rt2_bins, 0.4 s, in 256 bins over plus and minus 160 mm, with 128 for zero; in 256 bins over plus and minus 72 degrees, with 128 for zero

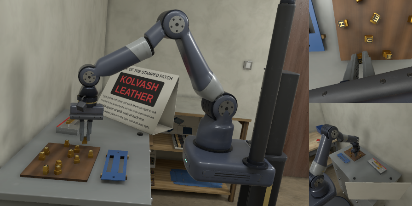R 566 127 1003, 1 0 -100, 96 29 1, 11. Base. Camera 377 1059 1379, -5 -97 -23, -99 2 11

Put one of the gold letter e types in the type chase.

0 139 89 146 128 128 121 238 128 128 128
